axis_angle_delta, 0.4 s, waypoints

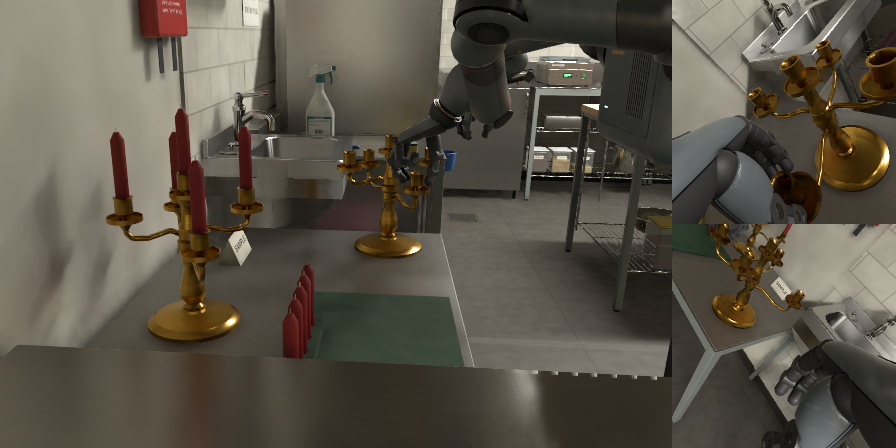R 267 -648 1025, 0 -1 -100, 91 42 -1, 38, tips 17 19 123, 26 74 125, 6 74 124, -13 40 66. L 444 -207 1001, -1 -3 -100, -89 45 -1, 35, tips 17 -21 124, 26 -72 124, 6 -72 124, -13 -40 67. Base. Camera 510 1035 1280, 8 -95 -30, -100 -8 1

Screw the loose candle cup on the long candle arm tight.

right position: -0.1 -0.1 0.0; rotation: 1.00 -0.08 -0.01 0.1; gripper: 3.8; thumb: -0.1 -0.1 0.0; index: 0.0 0.0 0.0; middle: 0.0 0.0 0.0; ring: 0.0 0.1 0.0
left position: 0.0 -0.1 0.0; rotation: 0.01 -0.01 1.00 36.2; gripper: 3.5; thumb: 0.0 -0.1 0.0; index: 0.0 0.0 0.0; middle: 0.0 0.0 0.0; ring: 0.0 0.0 -0.1
base: 0.0 0.0 0.0
